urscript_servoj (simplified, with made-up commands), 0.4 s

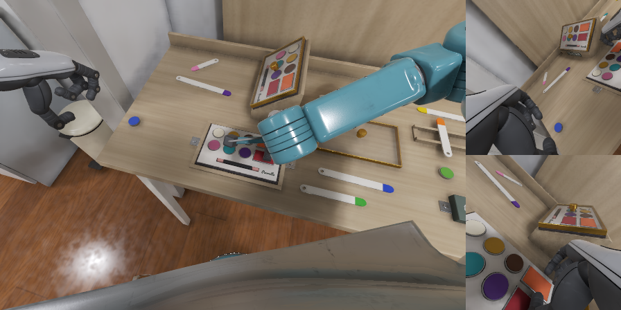R joints 88 36 -108 133 38 -102 129, 402 -157 8, 0 1 -100, 89 -46 0, 21, tips 17 22 107, 17 72 108, 6 44 67. L joints 85 65 -67 129 74 -69 30, 449 199 163, 0 0 -100, -82 57 0, 21, tips 17 -22 106, 17 -72 108, 6 -43 74. Torso joints 278. Base. Camera 144 -13 465, 47 -9 -88, -19 -98 0
right: servoj([1.5349, 0.6213, -1.8896, 2.3205, 0.6616, -1.7787, 2.2472])
right: rq_move(200)
right: set_thumb([0.017, 0.022, 0.107])
right: set_index([0.017, 0.072, 0.108])
right: set_middle([0.006, 0.044, 0.067])
left: servoj([1.4809, 1.1312, -1.1762, 2.2528, 1.2921, -1.2005, 0.5244])
left: rq_move(199)
left: set_thumb([0.017, -0.022, 0.106])
left: set_index([0.017, -0.072, 0.108])
left: set_middle([0.006, -0.043, 0.074])
set_torso([0.278])
set_base([0.000, 0.000, 0.0000])

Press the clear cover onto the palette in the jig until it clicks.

right: servoj([1.5577, 0.6283, -1.8585, 2.3441, 0.7013, -1.8012, 2.2375])
right: rq_move(199)
right: set_thumb([0.016, 0.022, 0.107])
right: set_index([0.016, 0.071, 0.107])
right: set_middle([0.006, 0.044, 0.073])
left: rq_move(198)
left: set_index([0.016, -0.072, 0.107])
left: set_middle([0.006, -0.044, 0.073])
set_base([0.000, 0.000, 0.0001])
